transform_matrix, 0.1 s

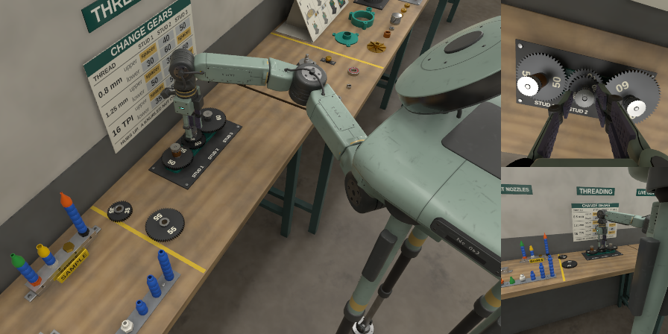R 818 129 89, 0 -1 -100, 49 -87 1, 39. Base. Camera -24 648 1015, 48 -44 -76, -68 -73 0
matrix: 0.873 0.487 0.002 0.818 0.487 -0.873 -0.005 0.129 -0.001 0.006 -1.000 0.089; gripper: 0.039
base: 0.000 0.000 0.000

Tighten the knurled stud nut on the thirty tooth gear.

matrix: 0.586 0.810 0.004 0.817 0.810 -0.586 -0.004 0.129 -0.001 0.006 -1.000 0.089
